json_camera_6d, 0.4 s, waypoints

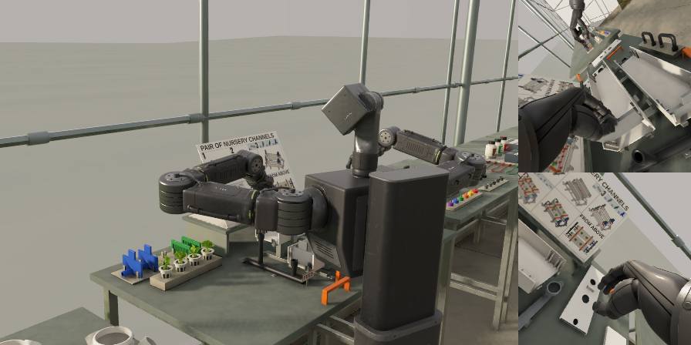R 355 11 2024, -13 94 32, -76 -30 57, 20, tips 12 23 105, 20 56 105, 5 56 105, -8 34 55, -18 33 49. L 34 124 1752, -1 97 24, -60 19 -78, 1, tips 13 -32 105, 22 -44 106, 5 -46 105, -9 -36 47, -18 -35 43. Base. Camera 1545, 2 -97 -24
{"right": {"position": [0.355, 0.011, 2.024], "rotation": [-0.635, 0.169, -0.754, -0.761, -0.302, 0.574], "gripper": 0.020, "thumb": [0.012, 0.023, 0.105], "index": [0.020, 0.056, 0.105], "middle": [0.005, 0.056, 0.105], "ring": [-0.008, 0.034, 0.055], "little": [-0.018, 0.033, 0.049]}, "left": {"position": [0.034, 0.124, 1.752], "rotation": [0.803, 0.150, -0.577, -0.596, 0.192, -0.780], "gripper": 0.001, "thumb": [0.013, -0.032, 0.105], "index": [0.022, -0.044, 0.106], "middle": [0.005, -0.046, 0.105], "ring": [-0.009, -0.036, 0.047], "little": [-0.018, -0.035, 0.043]}, "base": [0.000, 0.000, 0.000]}

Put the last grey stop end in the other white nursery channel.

{"right": {"position": [0.355, 0.011, 2.024], "rotation": [-0.635, 0.169, -0.753, -0.761, -0.302, 0.574], "gripper": 0.019, "thumb": [0.012, 0.024, 0.105], "index": [0.020, 0.056, 0.105], "middle": [0.006, 0.056, 0.105], "ring": [-0.009, 0.034, 0.055], "little": [-0.018, 0.033, 0.050]}, "left": {"position": [0.035, 0.155, 1.758], "rotation": [0.804, 0.178, -0.567, -0.594, 0.189, -0.782], "gripper": 0.000, "thumb": [0.017, -0.049, 0.099], "index": [0.018, -0.033, 0.101], "middle": [0.005, -0.040, 0.102], "ring": [-0.009, -0.035, 0.047], "little": [-0.018, -0.034, 0.044]}, "base": [0.000, 0.000, 0.000]}
